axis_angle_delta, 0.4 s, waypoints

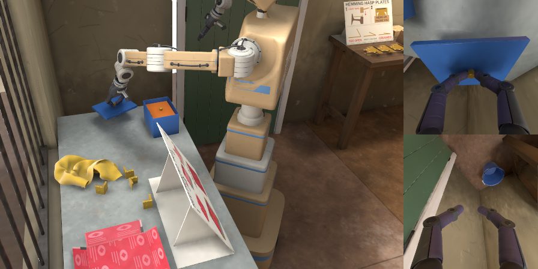R 396 -396 240, 48 0 -88, 4 100 2, 26, tips 0 -22 146, 0 21 147. L 610 197 99, 39 -20 -90, 45 89 0, 10, tips 0 14 145, 0 -12 146. Base. Camera -209 1472 1018, 23 -77 -59, -95 -32 5

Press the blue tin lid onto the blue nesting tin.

right position: 0.0 0.0 0.0; gripper: 2.6; thumb: 0.0 0.0 0.0; index: 0.0 0.0 0.0
left position: -2.2 -2.6 5.1; rotation: 0.00 0.00 1.00 28.2; gripper: 0.0; thumb: 0.0 -2.3 -1.2; index: 0.0 3.2 -1.9
base: 0.0 0.0 0.0
